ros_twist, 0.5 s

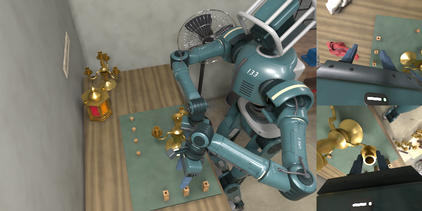R 374 123 179, 1 -1 -100, -89 45 -1, 39. L 498 335 273, 31 8 -95, -11 -99 -11, 66. Base. Camera 652 745 1081, -14 -69 -72, -97 23 -3

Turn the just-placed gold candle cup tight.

right_twist: {linear: {x: -0.001, y: 0.000, z: 0.000}, angular: {x: -0.01, y: 0.00, z: 0.02}}
right_gripper: {position: 0.017}
left_twist: {linear: {x: 0.000, y: 0.000, z: 0.000}, angular: {x: 0.00, y: 0.00, z: 0.00}}
left_gripper: {position: 0.066}
cmd_vel: {linear: {x: 0.000, y: 0.000}, angular: {z: 0.000}}
